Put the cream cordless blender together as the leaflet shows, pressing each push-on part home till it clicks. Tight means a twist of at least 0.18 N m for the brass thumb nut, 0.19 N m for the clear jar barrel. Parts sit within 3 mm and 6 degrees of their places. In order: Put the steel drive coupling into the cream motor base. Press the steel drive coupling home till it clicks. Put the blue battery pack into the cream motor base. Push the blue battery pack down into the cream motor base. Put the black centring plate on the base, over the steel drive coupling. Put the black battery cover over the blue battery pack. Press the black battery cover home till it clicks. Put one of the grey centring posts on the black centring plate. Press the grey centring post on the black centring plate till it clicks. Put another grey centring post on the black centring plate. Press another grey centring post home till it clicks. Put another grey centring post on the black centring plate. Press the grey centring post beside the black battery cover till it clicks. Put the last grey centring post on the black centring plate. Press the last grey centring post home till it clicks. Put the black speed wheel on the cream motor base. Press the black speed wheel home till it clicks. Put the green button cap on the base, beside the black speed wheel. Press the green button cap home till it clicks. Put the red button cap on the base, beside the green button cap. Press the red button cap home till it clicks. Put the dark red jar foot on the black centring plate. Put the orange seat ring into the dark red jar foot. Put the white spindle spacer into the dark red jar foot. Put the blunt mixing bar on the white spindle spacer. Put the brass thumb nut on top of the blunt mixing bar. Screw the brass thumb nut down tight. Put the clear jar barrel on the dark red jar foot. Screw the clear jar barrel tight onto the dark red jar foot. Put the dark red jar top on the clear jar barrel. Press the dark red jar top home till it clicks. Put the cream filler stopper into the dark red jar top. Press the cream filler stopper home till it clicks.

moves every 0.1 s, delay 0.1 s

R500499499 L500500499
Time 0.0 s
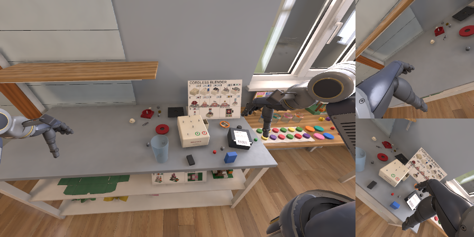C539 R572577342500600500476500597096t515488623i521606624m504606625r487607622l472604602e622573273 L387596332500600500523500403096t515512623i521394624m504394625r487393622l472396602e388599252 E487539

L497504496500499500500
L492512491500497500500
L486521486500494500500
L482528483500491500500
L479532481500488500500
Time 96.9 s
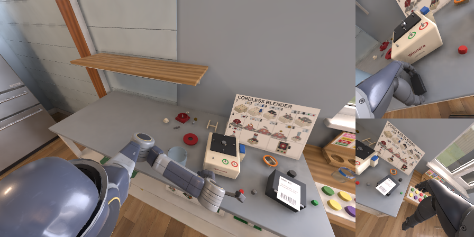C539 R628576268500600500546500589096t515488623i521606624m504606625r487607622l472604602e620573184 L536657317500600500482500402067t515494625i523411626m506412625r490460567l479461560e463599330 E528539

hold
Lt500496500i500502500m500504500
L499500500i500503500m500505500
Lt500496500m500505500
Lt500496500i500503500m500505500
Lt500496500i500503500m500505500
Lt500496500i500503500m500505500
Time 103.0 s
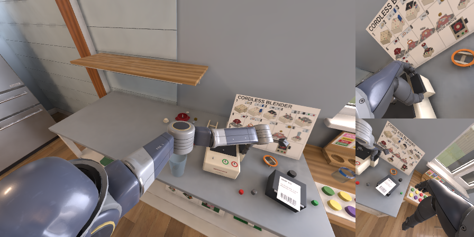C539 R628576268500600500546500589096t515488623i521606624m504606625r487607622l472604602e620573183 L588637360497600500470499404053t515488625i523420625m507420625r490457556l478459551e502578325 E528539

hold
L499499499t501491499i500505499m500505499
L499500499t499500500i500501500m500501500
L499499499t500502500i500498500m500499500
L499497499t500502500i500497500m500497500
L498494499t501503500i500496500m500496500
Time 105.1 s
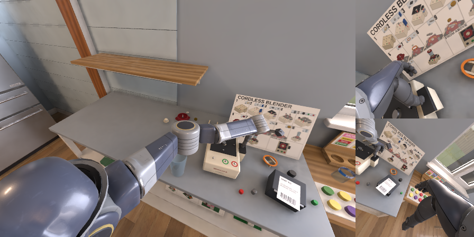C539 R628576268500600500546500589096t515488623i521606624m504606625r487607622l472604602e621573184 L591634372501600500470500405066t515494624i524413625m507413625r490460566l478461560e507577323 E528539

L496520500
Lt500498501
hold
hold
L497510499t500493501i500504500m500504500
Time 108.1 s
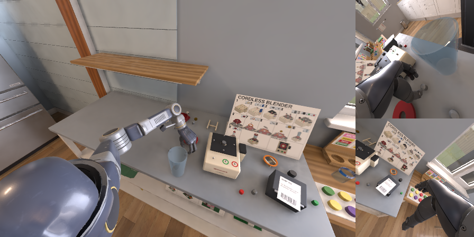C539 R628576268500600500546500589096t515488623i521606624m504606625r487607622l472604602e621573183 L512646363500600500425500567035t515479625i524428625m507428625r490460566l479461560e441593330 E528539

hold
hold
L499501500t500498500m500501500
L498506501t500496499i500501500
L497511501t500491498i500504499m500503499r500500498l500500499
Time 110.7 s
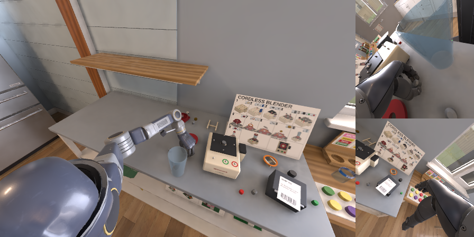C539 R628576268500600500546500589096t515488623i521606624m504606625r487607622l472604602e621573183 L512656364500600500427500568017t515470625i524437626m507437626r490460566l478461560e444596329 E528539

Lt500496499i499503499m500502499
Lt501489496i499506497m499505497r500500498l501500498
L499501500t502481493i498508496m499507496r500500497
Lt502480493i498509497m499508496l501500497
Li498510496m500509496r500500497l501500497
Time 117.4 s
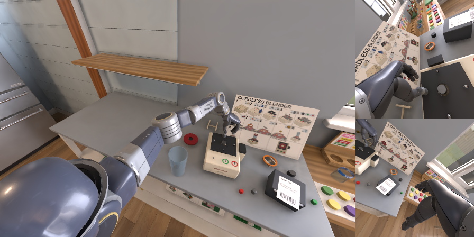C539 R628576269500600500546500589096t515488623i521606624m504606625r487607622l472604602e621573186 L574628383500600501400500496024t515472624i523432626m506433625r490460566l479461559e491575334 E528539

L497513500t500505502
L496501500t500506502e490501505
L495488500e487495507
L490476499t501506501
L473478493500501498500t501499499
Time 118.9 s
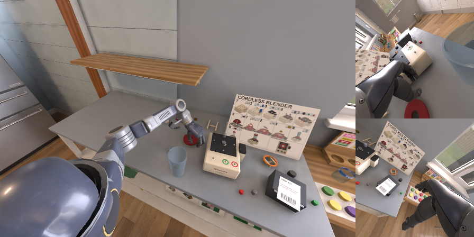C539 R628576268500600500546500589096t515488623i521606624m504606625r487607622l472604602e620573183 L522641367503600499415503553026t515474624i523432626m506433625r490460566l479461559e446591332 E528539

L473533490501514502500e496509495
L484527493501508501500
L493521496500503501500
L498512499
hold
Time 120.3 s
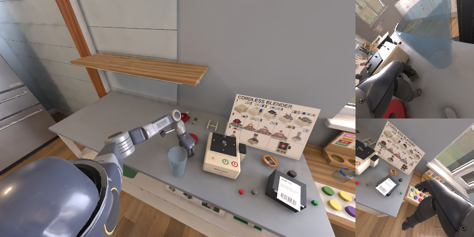C539 R628576268500600500546500589096t515488623i521606624m504606625r487607622l472604602e620573183 L512657364500600500427500568026t515474624i523432626m506433625r490460566l479461559e444596329 E528539

L499480499t500505500i501496500m500495500
L499476499
L499475499i500497500
L499479499t500501500
L499486499e500491505
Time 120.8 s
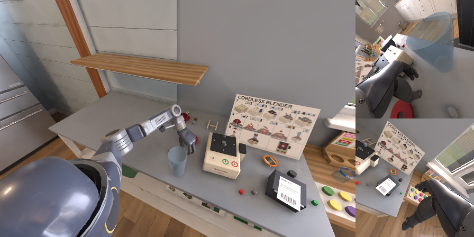C539 R628576268500600500546500589096t515488623i521606624m504606625r487607622l472604602e621573183 L512647364500600500427500568035t515478624i524429626m506428626r490460566l479461559e442593330 E528539

L499493500
hold
L499500499
L500500499500501500500
hold
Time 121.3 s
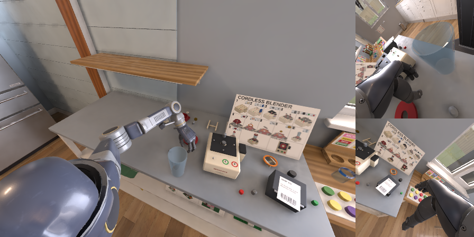C539 R628577268500600500546500589096t515488623i521606624m504606625r487607622l472604602e620573183 L512643364500600500427500568035t515478624i524428626m506428626r490460566l479461559e441591331 E528539

L499499499500500500500
B501500500
B508502499
B520505499
B531507498
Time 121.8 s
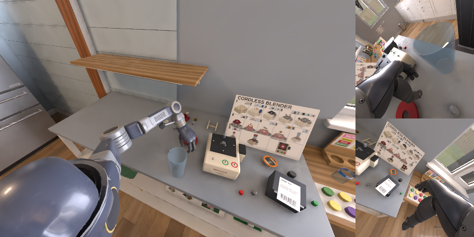C539 R628576269500600500546500589096t515488623i521606624m504606625r487607622l472604602e621573184 L512643365500600500427500568035t515478624i524428626m506428626r490460566l479461559e441591331 E528539

B536507498
B532507498
B521505499
hold
hold
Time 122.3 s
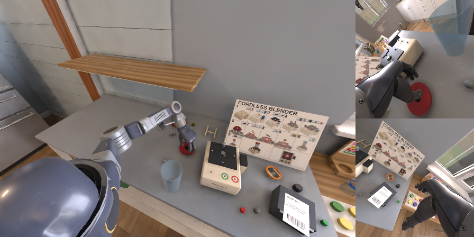C540 R628577267500600499546501589096t515488623i521606624m504606625r487607622l472604602e619573180 L511644362500600499427501568035t515478624i524428626m506428626r490460566l479461559e440591327 E528539

hold
hold
hold
hold
hold
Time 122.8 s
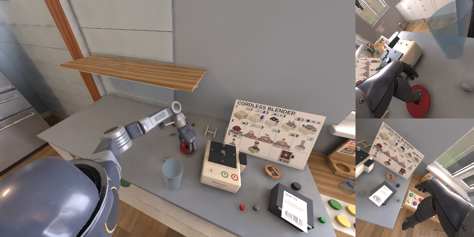C539 R628577269500600500546500589096t515488623i521606624m504606625r487607622l472604602e620573184 L512643364500600500427500568035t515478624i524428626m506428626r490460566l479461559e441591331 E528539

hold
hold
hold
E496500
E477500
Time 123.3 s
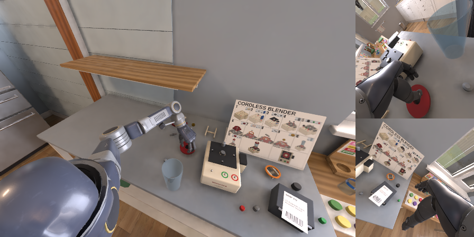C539 R628576268500600500546500589096t515488623i521606624m504606625r487607622l472604602e621573184 L512643364500600500427500568035t515478624i524428626m506428626r490460566l479461559e441591331 E528539

E446500
E415500
E395500
E394500
E413500
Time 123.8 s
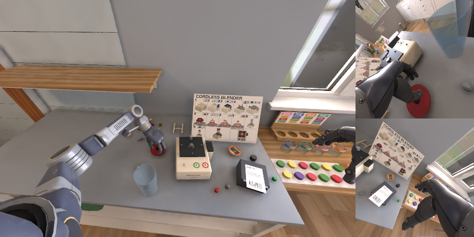C539 R606576312500600500510500599096t515488623i521606624m504606625r487607622l472604602e629573230 L462643358500600500407500537035t515478624i524428626m506428626r490460566l479461559e409591302 E507539

E446500
hold
hold
hold
hold
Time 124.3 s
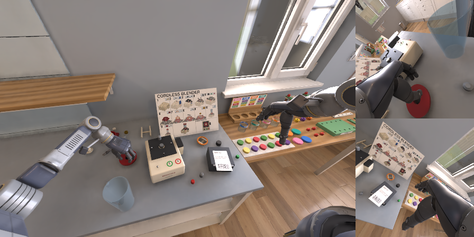C539 R583576334500600500486500599096t515488623i521606624m504606625r487607622l472604602e626573261 L432643344500600500401500513035t515478624i524428626m506428626r490460566l479461559e394591276 E493539

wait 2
L511490496500495500500
L523480493500489500500
L534472490500482500500
L544467488500476500500e492500488
L549468489500472500500e493497492
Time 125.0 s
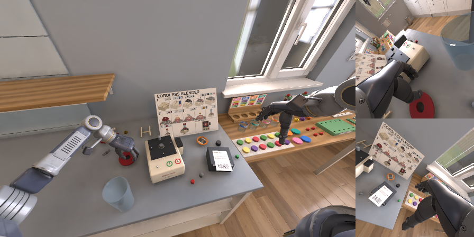C539 R582576334500600500486500599096t515488623i521606624m504606625r487607622l472604602e626573261 L442636342500600500400500497035t515478624i524428626m506428626r490460566l479461559e392592272 E493539

L551473490500470500500e497495500
L551480492500470499500
L551485494500469499500
L551491494500469499500
L551495495500469499500
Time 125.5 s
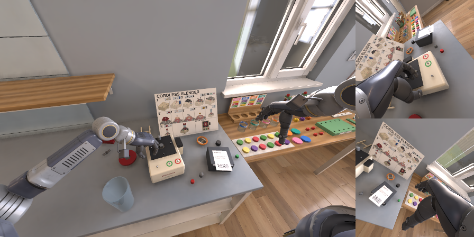C539 R582576335500600500486500599096t515488623i521606624m504606625r487607622l472604602e626573261 L470623338499600500417500444035t515478624i524428626m506428626r490460566l479461559e392589275 E493539

L550499496500469499500
L549502497500469500500e544499539
L548507497500468500500e554500538
L549511496501468499500e562503533
L549515495501469499500e569506525
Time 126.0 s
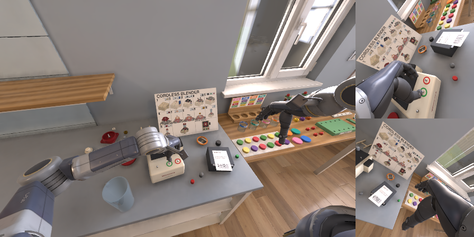C539 R582576334500600500486500599096t515488623i521606624m504606625r487607622l472604602e625573261 L498623337499600500462499407035t515478624i524428626m506428626r490460566l479461559e413588294 E493539

L549520494500469500500e574507517
L550526492500470500500e576508508
L548530491501472499500e573509499
L538531491501477499500e559509492
L527528493500483500500e544507489
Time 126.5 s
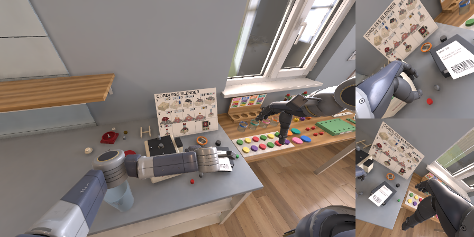C539 R582576334500600500486500599096t515488623i521606624m504606625r487607622l472604602e625573261 L525636334500600500519500402035t515478624i524428626m506428626r490460566l479461559e452592302 E493539

L514523496500488500500e527506491
L504518498501493499500e513506494
L500510499500497499500
hold
hold
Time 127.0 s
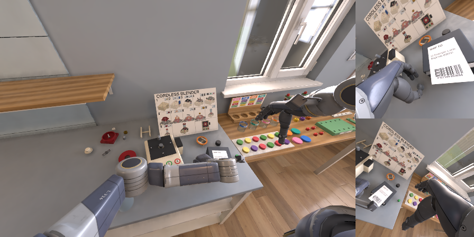C539 R582576334500600500486500599096t515488623i521606624m504606625r487607622l472604602e625573261 L533648333500600500539500408035t515478624i524428626m506428626r490460566l479461559e465596299 E493539

hold
L496504497t500497500i500502500m500501500
L492509496501500500500t500491499i499505499m500504499r500500498l500500499
L493513497t500497500i500502500m500502500r499500500l500501500
L496515498t501491498i499505499m500505499r500500498l500500499
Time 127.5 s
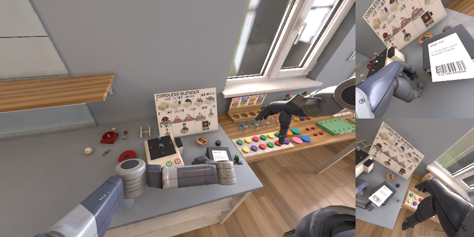C539 R582576334500600500486500599096t515488623i521606624m504606625r487607622l472604602e625573261 L531651332500600501539501408028t515474624i523431625m506430625r490460565l479461559e464597298 E493539

L498514499t500499500i500501500m500501500r500500501l500500501
L500509499t500502500i501500500
L500504499t499505501i501498500
hold
hold
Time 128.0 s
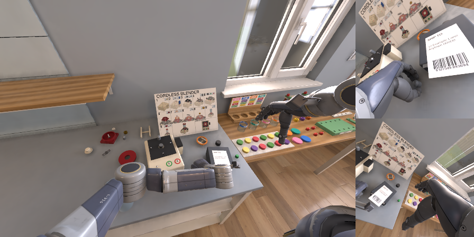C539 R582576334500600500486500599096t515488623i521606624m504606625r487607622l472604602e625573261 L531656332500600501539501408027t515474624i524432625m506432625r490460566l479461560e464600297 E493539

L499500499t500496500i500503500m500503500
Lt500495500m500504500
Li500504500m501504500
Lt500496500i500504500m501504500
Lt500497500i500504500m500504500
Lt500497500i500504500m500504500
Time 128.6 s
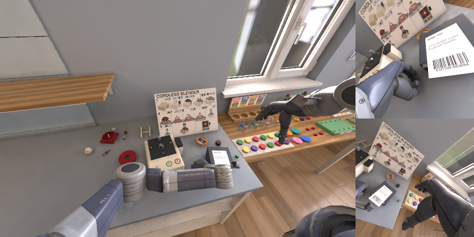C539 R582576334500600500486500599096t515488623i521606624m504606625r487607622l472604602e625573261 L531656332500600500539501408018t515469624i524436625m507436625r490460566l479461560e464600296 E493539

Lt500501500i500504500m499500500
Li500504500m500499500
Lt500498500i499500500m500501500
Lt501490498i499501499m500505499r500500499l500500499
Lt501487497i499503499m500506498r500500497l501500497
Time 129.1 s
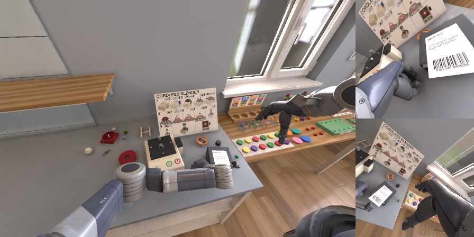C539 R582576334500600500486500599096t515488623i521606624m504606625r487607622l472604602e625573261 L531656332500600500539501408016t515470625i524440625m506438625r490460566l479461560e464600297 E493539

Lt501490497
Lt501490497i499505499r500500497
Lt501488496i499506498m500506497r500500497l501500497
L499498499
L499487499r500500497
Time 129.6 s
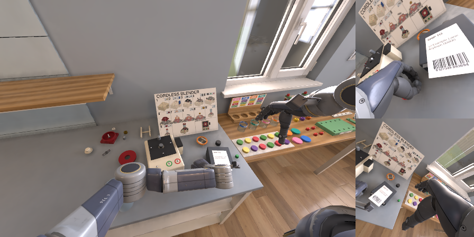C539 R582576334500600500486500599096t515488623i521606624m504606625r487607622l472604602e625573261 L531656332500600500539501408013t516467624i524439625m506439625r490460562l479461556e464600297 E493539

L497473500m499507497r500500497l500500498e496489507
L488463506499502499500t500487496i499506498l500500498e487486511
L479458514497503499500r500499497l500500498e477484513
L470461521495506498500t501485495i498507497m500508497l500499498e467485512
L463467524493509498500e460488509
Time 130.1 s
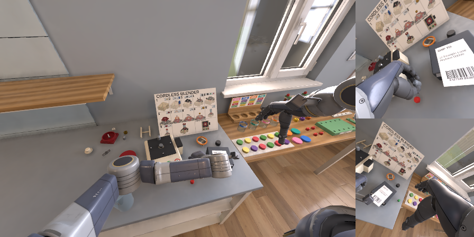C539 R582577334500600500486500599096t515488623i521606624m504606625r487607622l472604602e625573261 L526641335501600499537498407012t515467624i524440625m506439625r491460558l479461553e457594301 E493539

L459472525493509498500t501484495i498508498r499499499e459489506
L458475524494508498500t501483494m500509496l500499499e461490503
L454480517496505499500i499509497r499498499e461493498
L450484511e460496494
L448488508502497501500l500499500
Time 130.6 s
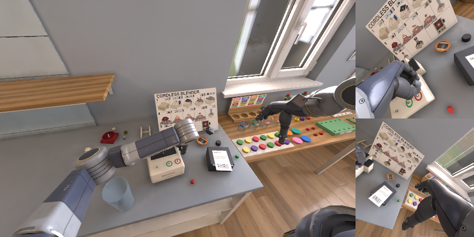C539 R582577334500600500486500599096t515488623i521606624m504606625r487607622l472604602e625573261 L504626347503599487523487404012t515466624i524440625m506439625r490459556l478459551e435589303 E493539

L447490508505493501500
L447490510507491502500
L450492512508491503500e470498487
L458498511506493502500e476499488
L468505508504495502500e482504488
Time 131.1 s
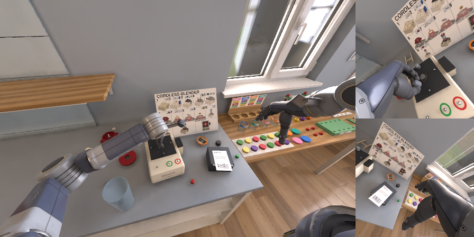C539 R582577334500600500486500599096t515488623i521606624m504606625r487607622l472604602e625573261 L475621353502600497535497406011t515466624i524441625m506439625r490458556l478458551e415589295 E493539

L482511504e491506492
L494513501e497506495
L498509499e500504498
Le500501499
L500500499
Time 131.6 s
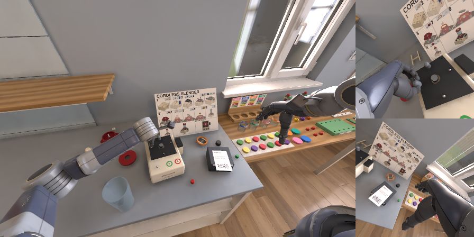C539 R582576334500600500486500599096t515488623i521606624m504606625r487607622l472604602e625573261 L466626356500600500539500408011t515466624i524441625m506439625r490458556l478458551e410592291 E493539

hold
hold
L499499499
L498502499501499500500
L497507500
L497511499501500501500
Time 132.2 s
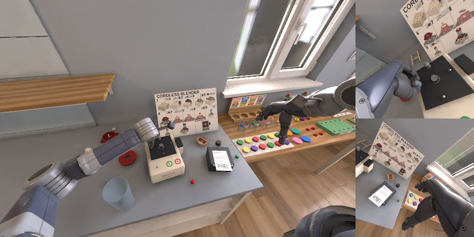C539 R582577334500600500486500599096t515488623i521606624m504606625r487607622l472604602e625573261 L466626356500600501539501408011t515466624i524441625m506439625r490458556l478458551e410592291 E493539

L498510499
L499508499
L499506499
L499504499
hold
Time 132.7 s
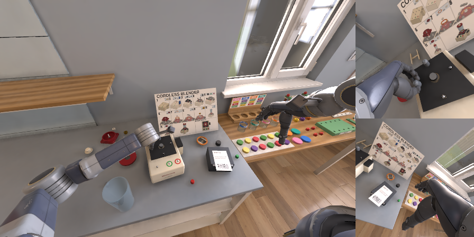C539 R582577334500600500486500599096t515488623i521606624m504606625r487607622l472604602e625573261 L465632356499600502539502408011t515466624i524441625m506439625r490458556l478458551e410595289 E493539

hold
hold
Lt501491498i499504499m500505499
L500500499t500499500i500501500m500501500
L499499499t500501500i500499500m500499500
L499497499t500502500i500497500m500497500
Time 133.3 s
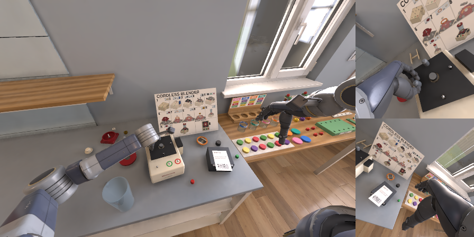C539 R582577334500600500486500599096t515488623i521606624m504606625r487607622l472604602e625573261 L465632357499600502539502408013t515467624i524440625m506439626r490458556l478458551e410595289 E493539

L499493499t500503500i500496500m500496500
L500489499t500505500i500494500m500495500r500501502l500501501
L499487500r501503503l501502505
L497488502r500501506l500501503e498492504
L495493505r500501504l501501506e498493503
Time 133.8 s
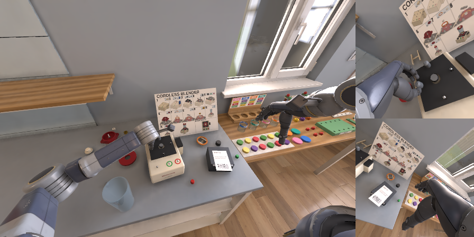C539 R582577334500600500486500599096t515488623i521606624m504606625r487607622l472604602e625573261 L465628357499600502539502408024t515473624i524434625m506433625r490459558l478459552e410594290 E493539

L493498509499500499500i499500500r500500503e498496501
L493499510r500500502l501501504
L493500509499500499500r500500502
L495503505r500500502
L498506501r500500502
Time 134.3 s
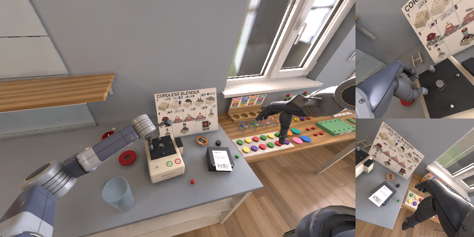C539 R582576334500600500486500599096t515488623i521606624m504606625r487607622l472604602e625573261 L462626362500600500539500408026t515474624i523433625m506432626r490460563l479461559e410591291 E493539

L499508498r500500502
L498510498
L498514498
L498517499
L497520499t500503501
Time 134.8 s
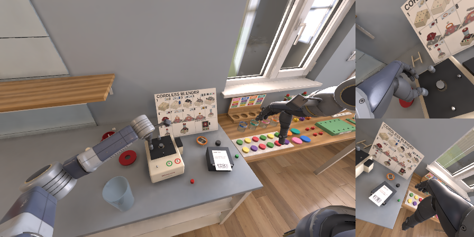C539 R582577335500600500486500599096t515488623i521606624m504606625r487607622l472604602e625573262 L462628363501600501539500408024t515472624i523433625m506432626r490460566l479461559e409592291 E493539

L497522499
L496523499
Lt500504502
Lt500504503
Lt500505503
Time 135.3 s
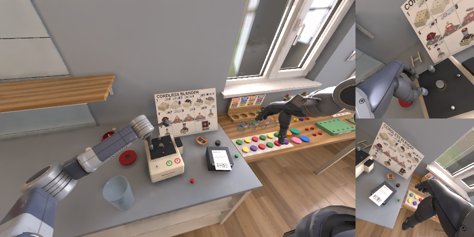C539 R582577335500600500486500599096t515488623i521606624m504606625r487607622l472604602e625573263 L461628364502600501539500408024t515472623i523433625m506432626r490460566l479461559e409593292 E493539

L497521499t500510503i500495500m500496500
L498512499t500511502
L499501499t499513502e500496502
L498489498t499513502e498491503
L494480497t499511501e494490501
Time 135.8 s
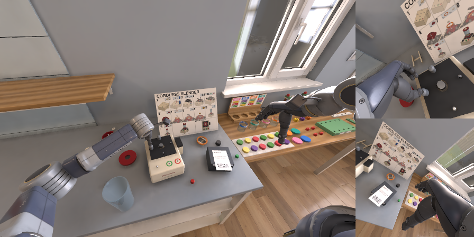C539 R582577335500600500486500599096t515488623i521606624m504606625r487607622l472604602e625573261 L461627362501600499539498408036t515480625i523428625m506428626r490460566l479461559e409592290 E493539

L476485497502502501500t500499499e483496490
L460501499502504501500t500494499e474503478
L456518507502506500500
L460527517503507500500t500496499
L464528524503508501500
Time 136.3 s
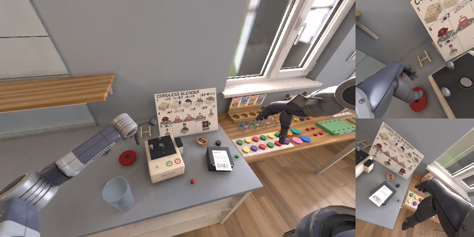C539 R582576334500600500486500599096t515488623i521606624m504606625r487607622l472604602e626573262 L445628365500600502532502405036t515480625i523428625m506428626r490460566l479461559e400592284 E493539

L465524527503509501500
L464519529502508500500e496498497
L462515531500506500500e500492506
L461513532499504500500e506490513
L462511531498503499500
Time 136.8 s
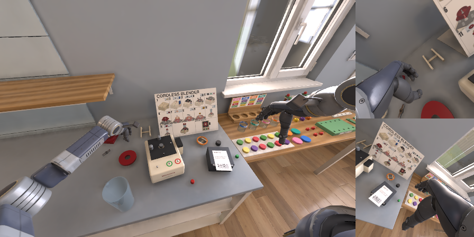C539 R582576334500600500486500599096t515488623i521606624m504606625r487607622l472604602e626573261 L424640380500600503519503402035t515478624i523428625m506428626r490460566l479461559e397593279 E493539

L467510527498502499500
L475510521499502500500
L486510513
L494511506500501500500
L498507501
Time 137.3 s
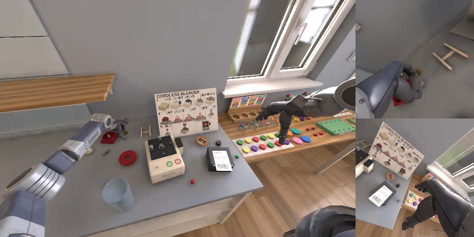C539 R582577334500600500486500599096t515488623i521606624m504606625r487607622l472604602e626573261 L410647392500600500515500401035t515478624i523428625m506428626r490460566l479461559e404589287 E493539

hold
hold
hold
L500505502m500501500
L499511504t500495499i500502500m500504499r500500499
L499515503t500498500i500503500m500503500r500500501
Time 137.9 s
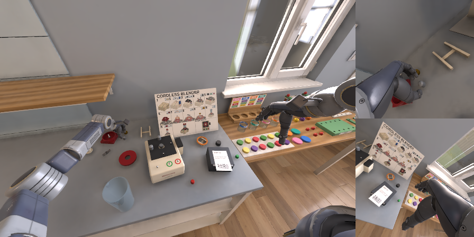C539 R582577334500600500486500599096t515488623i521606624m504606625r487607622l472604602e626573261 L410649393500600500515500401035t515478624i523428625m506428626r490460566l479461559e406590289 E493539

L500516501t500497500i500502500m500502499r500499500
L500513499t500491498i500505499m500505498r500499498l500500498
L500508499501500501500t500499500i500501500m500501500r499500500l500500501
L499504498t500494499i500504500m500504500r500500499l500500499
L500501498500500500500t500501501i500499500m500499501r500500501l500500501
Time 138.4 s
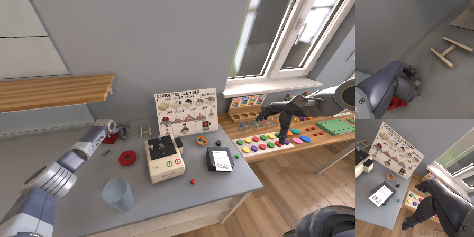C539 R582577334500600500486500599096t515488623i521606624m504606625r487607622l472604602e626573261 L410656394500600500515500401022t515470623i523433625m506434624r490459565l479461558e409592290 E493539

L500499499t500503501i500499500m500498500
Lr500500501
Lt500498501i500503501m500504501
Lm500504500
L500500498t500495500i500505500m500504500
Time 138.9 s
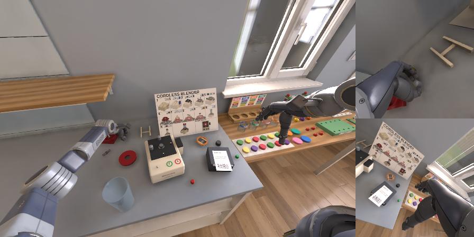C539 R582577334500600500486500599096t515488623i521606624m504606625r487607622l472604602e626573261 L410657394500600500515500401025t515473624i523432625m506433625r490460566l478461559e410592290 E493539

Lt500495500i500506500m500505500
Lt500495500i500506500
Lt500498500i500506500m500505500
Lt500496499i500502499m500502499
L499500499t501488496i499505498m500504498r500500498l501500499
